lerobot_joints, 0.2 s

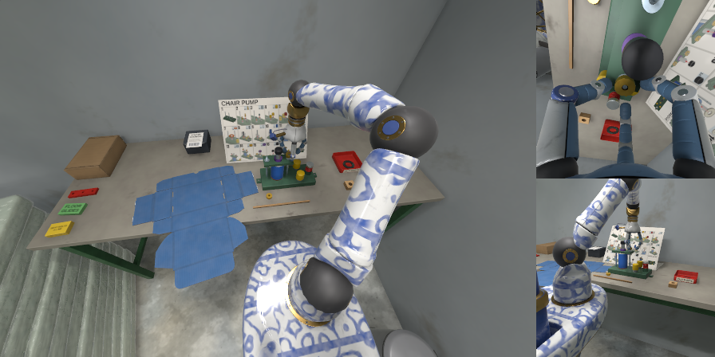R joints -132 -37 -118 91 -34 73 34, 537 -52 163, 0 0 -100, 97 -26 0, 42, tips 0 -29 146, 27 15 146, -23 13 146. Torso joints 481. Base. Head -10 51. Camera 15 138 679, 61 -11 -78, -17 -99 0
{"j1.pos": -132.2, "j2.pos": -37.0, "j3.pos": -118.2, "j4.pos": 90.6, "j5.pos": -33.8, "j6.pos": 72.8, "j7.pos": 34.2, "grip.pos": 30, "thumb_x.pos": 0.0, "thumb_y.pos": -29.3, "thumb_z.pos": 145.8, "index_x.pos": 27.3, "index_y.pos": 15.5, "index_z.pos": 146.4, "middle_x.pos": -23.0, "middle_y.pos": 13.1, "middle_z.pos": 145.9, "t1.pos": 481.3, "forward.pos": 0.0, "left.pos": 0.0, "turn_left.pos": 0.0, "pan.pos": -9.8, "tilt.pos": 51.4}

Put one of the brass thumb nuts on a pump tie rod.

{"j1.pos": -131.8, "j2.pos": -38.4, "j3.pos": -117.0, "j4.pos": 89.6, "j5.pos": -35.3, "j6.pos": 73.7, "j7.pos": 28.6, "grip.pos": 50, "thumb_x.pos": 0.0, "thumb_y.pos": -43.3, "thumb_z.pos": 145.8, "index_x.pos": 38.5, "index_y.pos": 22.3, "index_z.pos": 146.4, "middle_x.pos": -36.0, "middle_y.pos": 21.1, "middle_z.pos": 145.9, "t1.pos": 481.3, "forward.pos": 0.0, "left.pos": 0.0, "turn_left.pos": 0.0, "pan.pos": -9.9, "tilt.pos": 51.2}
